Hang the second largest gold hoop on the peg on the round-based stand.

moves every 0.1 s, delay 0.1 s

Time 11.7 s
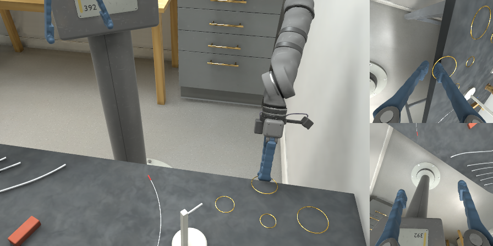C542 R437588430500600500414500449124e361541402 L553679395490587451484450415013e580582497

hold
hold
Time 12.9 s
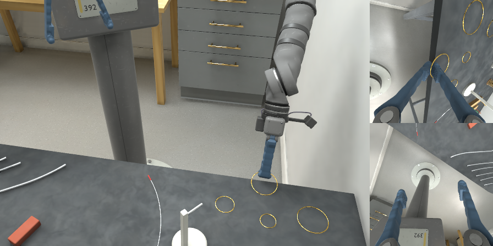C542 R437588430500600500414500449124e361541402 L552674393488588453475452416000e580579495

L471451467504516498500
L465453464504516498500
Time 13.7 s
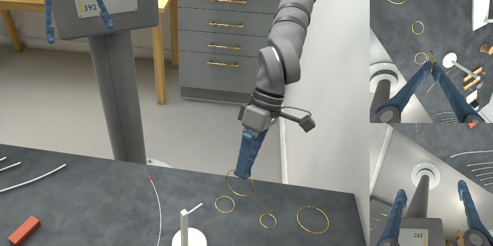C542 R438588430500600500414500449124e361541402 L528645369476592468443460428000e566566469

L456479465503516498500
L462486471503515498500
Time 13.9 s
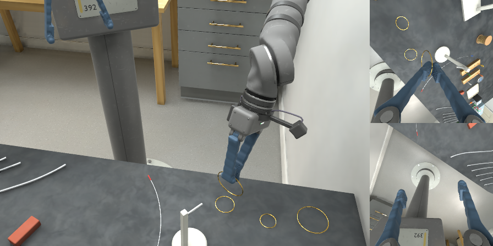C542 R438588430500600500414500449124e361541402 L520640362474592472436462433000e558565460

L470492478502514498500
L481497487501510498500
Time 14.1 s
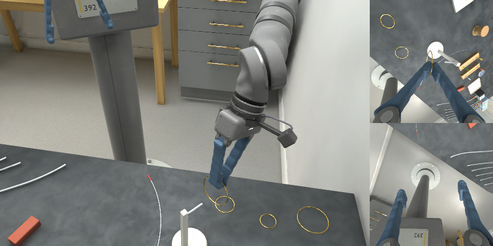C542 R437588430500600500414500449124e361541402 L513637357473593476429464439000e550564453

hold
hold
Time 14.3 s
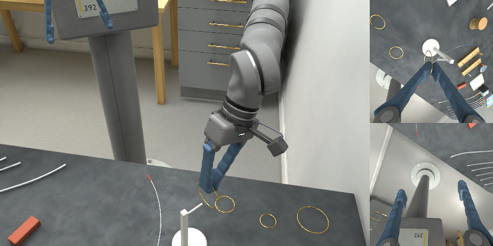C542 R437588430500600500414500449124e361541402 L509636354472594479425466444000e544564449

hold
hold
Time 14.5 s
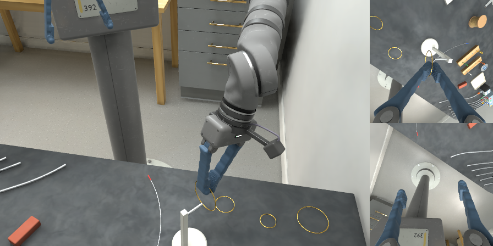C542 R437588430500600500414500449124e361541402 L508636354473594480424466445000e543564448

L493500495
L486501490
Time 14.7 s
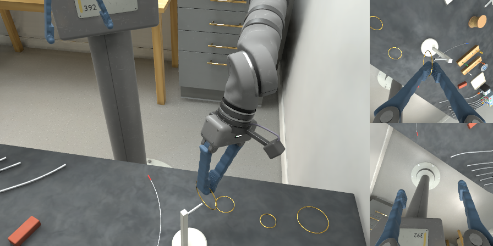C542 R437588430500600500414500449124e361541402 L508636354473594479424466445000e543564448

L480502486
L480503487500500500500
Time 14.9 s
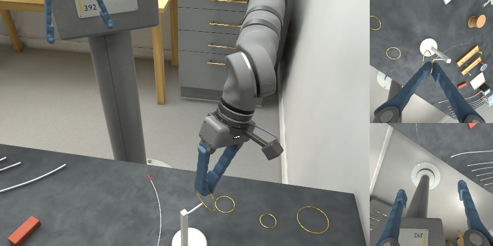C542 R438588430500600500414500449124e361541402 L506636352472594480424466445000e541565447

L483507494
L485513502
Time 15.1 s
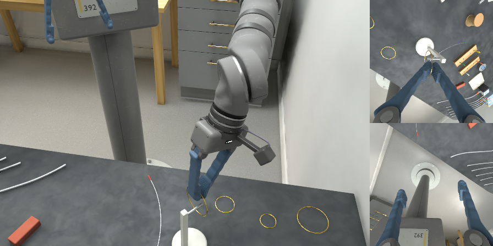C542 R437588430500600500414500449124e361541402 L503636350472594480424466445000e537565445

L490519506
L493521505
